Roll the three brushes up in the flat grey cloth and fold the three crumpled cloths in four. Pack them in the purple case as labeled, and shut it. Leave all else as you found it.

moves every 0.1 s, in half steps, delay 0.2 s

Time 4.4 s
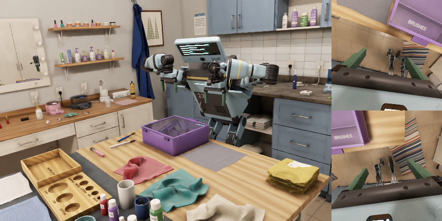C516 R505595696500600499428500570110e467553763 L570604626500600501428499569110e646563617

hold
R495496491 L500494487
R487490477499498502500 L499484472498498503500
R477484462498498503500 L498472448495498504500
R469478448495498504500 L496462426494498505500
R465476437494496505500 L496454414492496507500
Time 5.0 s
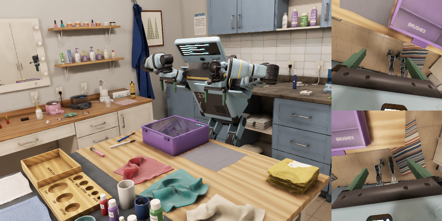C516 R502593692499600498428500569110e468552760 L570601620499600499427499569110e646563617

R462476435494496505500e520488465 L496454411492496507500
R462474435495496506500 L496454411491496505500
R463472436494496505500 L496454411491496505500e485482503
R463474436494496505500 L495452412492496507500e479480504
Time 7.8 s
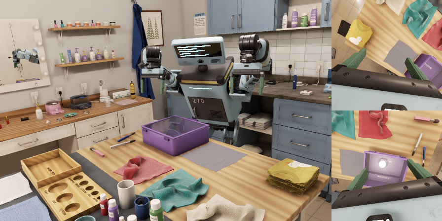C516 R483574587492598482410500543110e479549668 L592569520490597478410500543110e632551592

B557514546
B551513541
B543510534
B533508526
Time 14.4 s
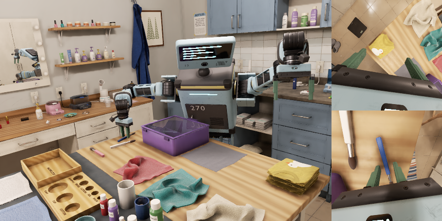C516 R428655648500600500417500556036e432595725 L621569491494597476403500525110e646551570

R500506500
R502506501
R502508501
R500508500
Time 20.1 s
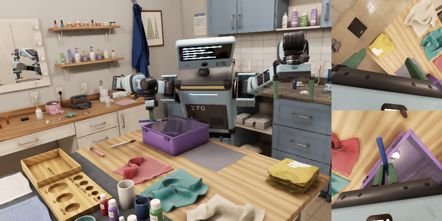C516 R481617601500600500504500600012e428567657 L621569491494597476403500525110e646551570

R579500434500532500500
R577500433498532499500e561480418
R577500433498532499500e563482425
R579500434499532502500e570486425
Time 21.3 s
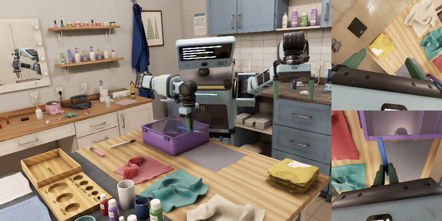C516 R530620561500600501566499575012e470561614 L621569491494597476403500525110e646551570

R566540480500516500500
R548528487500512500500
R525516494
R507504498498502499500
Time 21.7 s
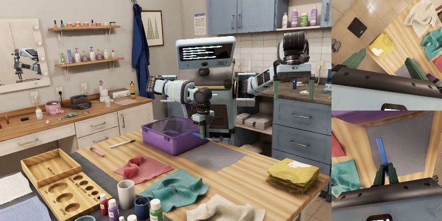C516 R546629556500600501576500565012e488567605 L621569491494597476403500525110e646551570

R498500499
hold
R500502500
R500512500
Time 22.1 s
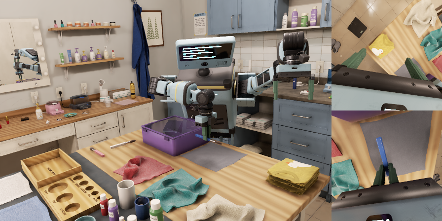C516 R547629555500600500577500564012e489567605 L621569491494597476403500525110e646551570

R499524502
R499538502
R498548499
R498554499
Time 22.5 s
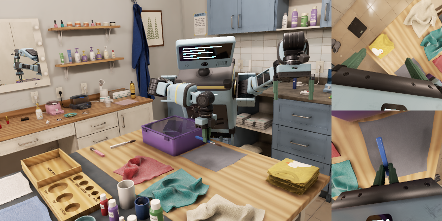C516 R547633555500600500577500564012e488569605 L621569491494597476403500525110e646551570

R498556499
R500554500
R497552500e504522495
R497542500e506516495
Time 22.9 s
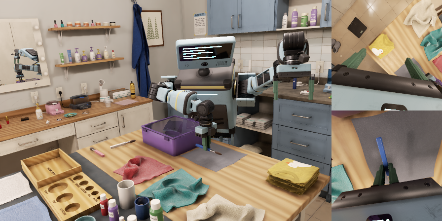C516 R547646555500600500577500564012e488576603 L621569491494597476403500525110e646551570

R498530499
R500516500
hold
hold
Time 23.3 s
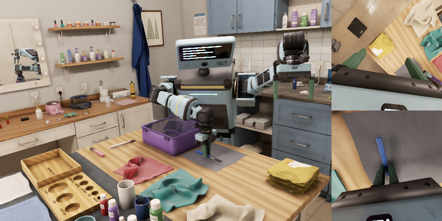C516 R546653555500600500577500564012e489579603 L621569491494597476403500525110e646551570

hold
R500500500
R500502500
R500506500
R500506500
R500506500
R500504500
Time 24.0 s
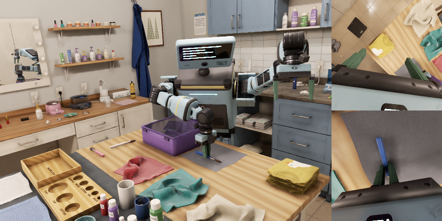C516 R546654555500600500577500564012e489579603 L621569491494597476403500525110e646551570

R500504500
R500504500
R500506500
R500506500
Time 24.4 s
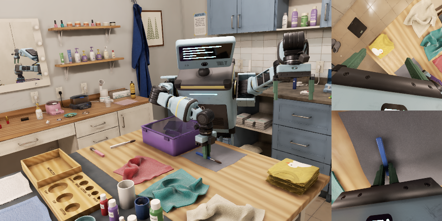C516 R546655555500600500577500564012e489580603 L621569491494597476403500525110e646551570

R500506500
R500504500
R500500500
hold
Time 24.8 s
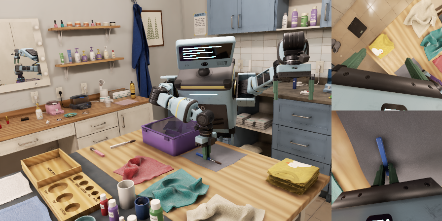C516 R547656555500600500577500564012e489581603 L621569491494597476403500525110e646551570

hold
hold
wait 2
R500500500500500500514
hold
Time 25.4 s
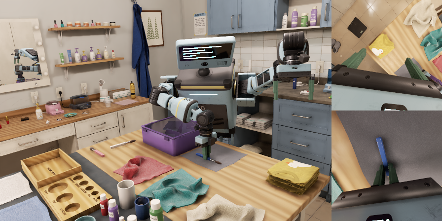C516 R547656555500600500577500564012e489581603 L621569491494597476403500525110e646551570

hold
hold
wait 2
R500478500
R498452499502500501504
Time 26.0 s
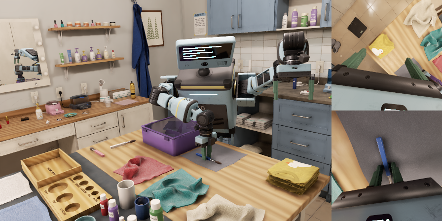C516 R547656555500600500577500564026e489581603 L621569491494597476403500525110e646551570

R497424500
R497408500
R494404501
R488410503500500500503
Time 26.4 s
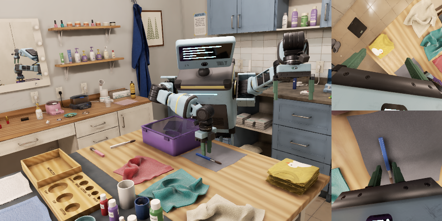C516 R546644555500600500577500564030e488573604 L621569491494597476403500525110e646551570

R474422508
R460436512
R445454516
R431468520
